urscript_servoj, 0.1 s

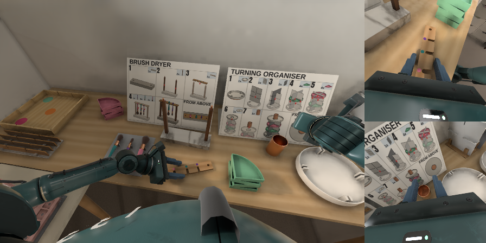R joints 35 58 -44 124 13 -85 -105, 512 -328 212, 75 -33 -57, -41 -91 -2, 37. L joints 18 46 -56 107 71 -30 143, 391 71 15, 30 -75 -59, -93 -37 0, 46. Torso joints 426. Base. Head 10 46. Camera 108 14 575, 69 12 -72, 17 -99 0
servoj([0.6044, 1.0092, -0.7648, 2.1649, 0.2239, -1.4853, -1.8407]) # right
rq_move(169) # right
servoj([0.3182, 0.8085, -0.9727, 1.8593, 1.2342, -0.5300, 2.4944]) # left
rq_move(149) # left
set_torso([0.426])
set_base([0.000, 0.000, 0.0000])
set_head([0.1673, 0.7994])

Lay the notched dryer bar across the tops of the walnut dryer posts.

servoj([0.6049, 1.0100, -0.7640, 2.1660, 0.2252, -1.4858, -1.8410]) # right
servoj([0.3209, 0.8061, -0.9760, 1.8543, 1.2488, -0.5343, 2.4846]) # left
rq_move(232) # left
set_base([0.000, 0.000, -0.0001])
set_head([0.1643, 0.7976])
